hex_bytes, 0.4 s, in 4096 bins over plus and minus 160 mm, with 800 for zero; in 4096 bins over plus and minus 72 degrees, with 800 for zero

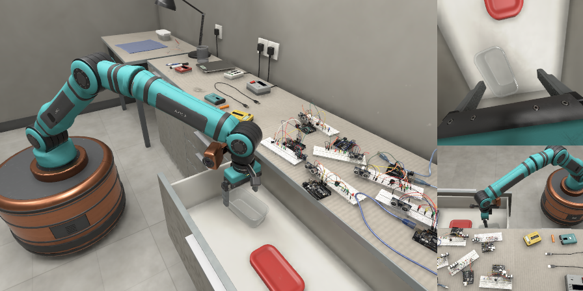R 71 623 603, 0 100 0, -84 0 -55, 110. Camera 756, 0 57 82, 100 0 0

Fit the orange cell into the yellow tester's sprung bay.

4A47A35EB8008079CA918
